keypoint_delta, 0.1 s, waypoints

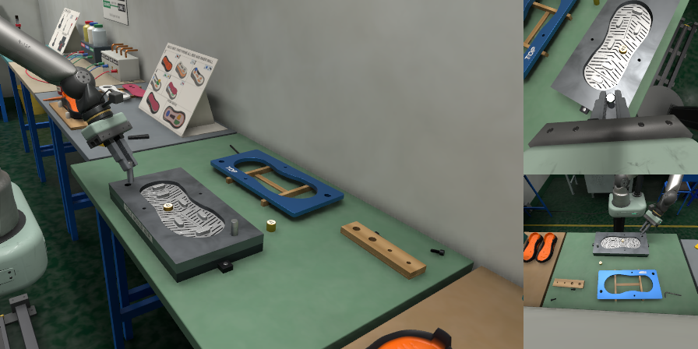R -309 434 977, 52 82 -22, -39 0 -92, 15. Base. Camera 538, 2 42 91, 100 -4 0

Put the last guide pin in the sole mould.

R490505502493500486505500513 B500501500
